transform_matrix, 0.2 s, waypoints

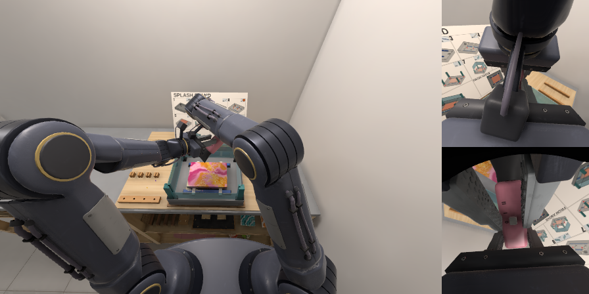R 550 -7 266, 30 -37 -88, 79 62 1, 44. L 510 42 288, 60 -74 -31, -77 -63 0, 26. Base. Head 0 47. Camera 54 0 730, 68 0 -73, 0 -100 0
right matrix: -0.536 0.788 0.303 0.550 0.695 0.616 -0.370 -0.007 -0.478 0.012 -0.878 0.266; gripper: 0.044
left matrix: 0.199 -0.774 0.601 0.510 -0.240 -0.633 -0.736 0.042 0.950 0.003 -0.312 0.288; gripper: 0.026
base: 0.000 0.000 0.000
head: -0.001 0.820

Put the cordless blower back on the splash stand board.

right matrix: -0.537 0.788 0.302 0.550 0.696 0.616 -0.370 -0.008 -0.478 0.011 -0.879 0.267; gripper: 0.034
left matrix: 0.205 -0.771 0.603 0.484 -0.242 -0.637 -0.732 0.076 0.948 0.004 -0.317 0.298
